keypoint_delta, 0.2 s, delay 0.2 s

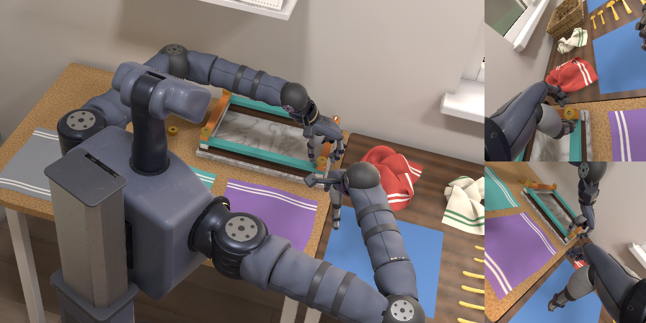R 310 1212 1144, 0 100 0, -4 0 100, 96, tips 15 -12 123, 21 106 124, 4 106 125, -13 107 122, -28 104 102. L 315 1267 1369, 0 100 0, -98 0 -18, 37, tips 15 -21 124, 24 -73 125, 6 -73 125, -10 -40 66, -22 -39 59. Base. Camera 2144, 5 69 72, 100 -8 0

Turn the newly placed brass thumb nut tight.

R500500500 L501506500495499501504499501t500500500i500500500m500500500r500500500l500500500 B500500500
